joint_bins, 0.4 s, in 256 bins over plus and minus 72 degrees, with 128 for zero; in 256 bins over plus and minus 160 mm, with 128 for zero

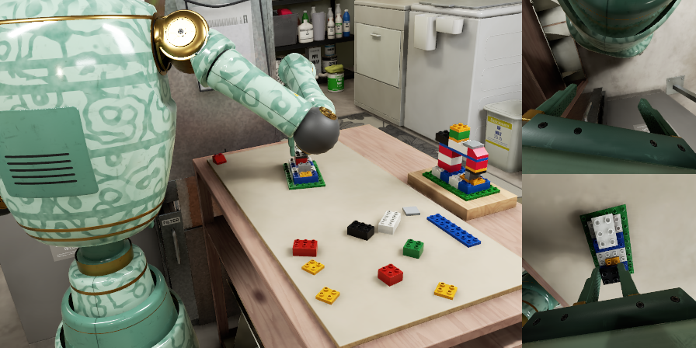R joints -23 50 31 128 106 -130 -129, 282 -454 846, 1 0 -100, 15 -99 0, 31. L joints -1 4 -46 107 37 -121 87, 244 32 662, 0 0 -100, 0 100 0, 110. Torso joints 294. Base. Camera -903 -473 1321, 91 10 -41, 7 -99 -8

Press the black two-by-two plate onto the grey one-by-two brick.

126 120 131 126 122 129 120 48 128 128 128 128 128 128 128 255 128 128 128 128
